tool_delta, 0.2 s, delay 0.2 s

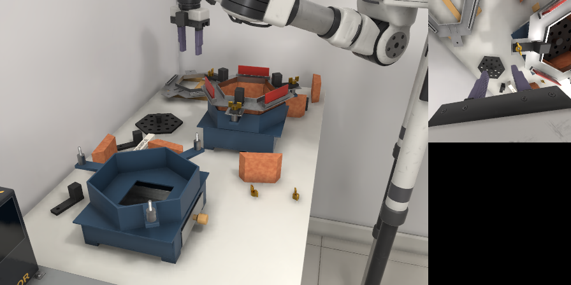R -72 350 1177, -1 100 0, 80 1 -60, 50. Base. Camera 1369, 0 50 87, 100 0 0

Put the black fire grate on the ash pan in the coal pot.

R471476527500500502496 B500500500
